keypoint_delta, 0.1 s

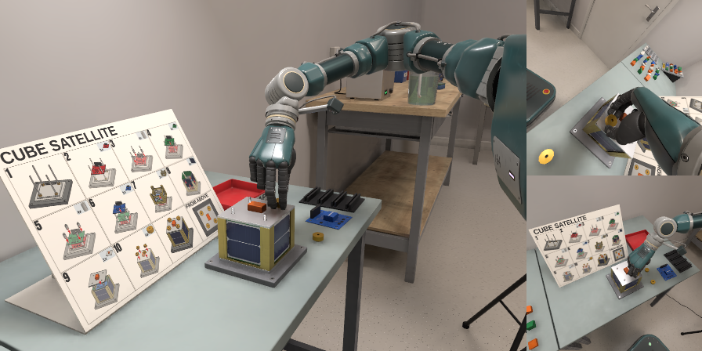R 30 296 760, -1 100 -1, -27 -1 -96, 20, tips 15 30 125, 24 64 125, 6 65 125, -10 40 66, -21 39 59. Base. Camera 420, 0 31 95, 100 1 0

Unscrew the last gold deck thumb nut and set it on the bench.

R500501500494500497506501504t500503499i499499500m500497499r500500501l500500501 B500500500
